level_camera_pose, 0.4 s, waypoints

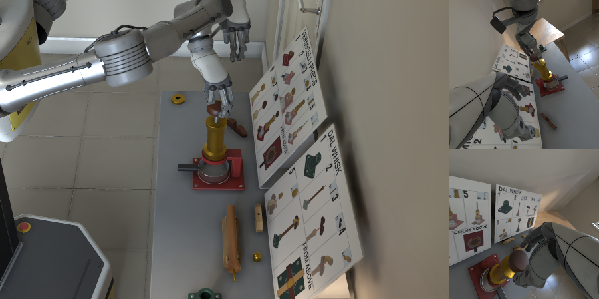R 36 1139 1403, 0 100 0, 50 0 -86, 55, tips 13 14 134, 26 86 135, 7 86 136, -11 46 63. L 72 1124 1635, 0 100 0, -34 0 94, 68, tips 12 -9 134, 25 -93 135, 6 -93 135, -11 -44 71. Camera 1397, 3 68 73, 100 -5 0
R509785601500600500550500414055t500500500i500500500m500500500r500500500 L518781659500600500466500594068t500500500i500500500m500500500r500500500

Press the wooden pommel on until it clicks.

R509781601500600500550500414055t500501501i499500500m500501500r500498507 Li501500500r499500500
